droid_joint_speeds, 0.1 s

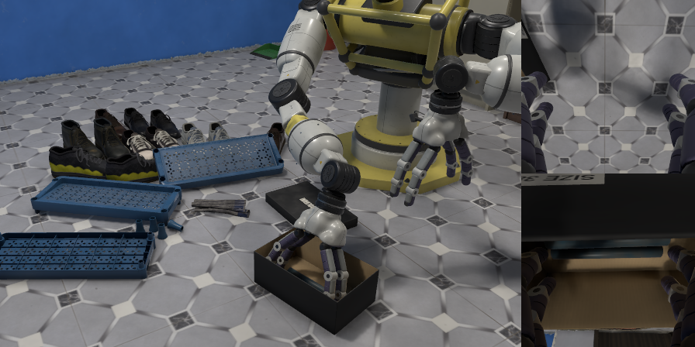R joints 88 -16 -75 43 30 -73 -20, 995 167 40, 45 -6 -89, 14 99 1, 202, tips 29 -114 235, 29 114 234, -29 112 235, -29 -112 235. L joints 105 62 -77 128 87 -96 43, 630 378 285, 0 0 -100, -92 38 0, 202, tips 29 117 235, 29 -117 235, -29 -117 235, -29 117 235. Torso joints 18. Camera 1993 782 1022, -70 -54 -47, -61 79 0

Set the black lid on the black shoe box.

[0.00, 0.00, 0.00, 0.00, 0.00, 0.00, 0.00, 0.01, 0.000, 0.010, -0.001, 0.000, 0.000, 0.000, 0.000, 0.000, 0.000, 0.000, 0.000, 0.000, 0.00, 0.00, 0.00, 0.00, 0.00, 0.00, 0.00, 0.00, 0.000, 0.000, 0.000, 0.000, 0.000, 0.000, 0.000, 0.000, 0.000, 0.000, 0.000, 0.000, 0.000]
